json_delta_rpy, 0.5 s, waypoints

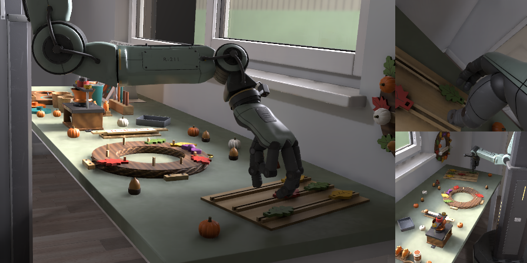R 481 321 69, 0 1 -100, 99 -16 0, 54, tips 19 19 149, 31 93 150, 8 92 150, -13 49 80. Base. Camera 1035 -559 380, -64 74 -20, 75 66 5

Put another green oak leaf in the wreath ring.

{"arm": {"position": {"x": 15.8, "y": 3.2, "z": -8.0}, "rotation": {"roll": -0.4, "pitch": -0.3, "yaw": 0.0}, "grip": 0.43, "thumb": {"thumb_x": 0.0, "thumb_y": 3.0, "thumb_z": 0.0}, "index": {"index_x": -1.0, "index_y": -1.0, "index_z": 0.0}, "middle": {"middle_x": 0.0, "middle_y": -1.0, "middle_z": 0.0}, "ring": {"ring_x": 0.0, "ring_y": 0.0, "ring_z": 0.1}}, "base": {"forward": 0.7, "left": 0.0, "turn_left": 0.0}}
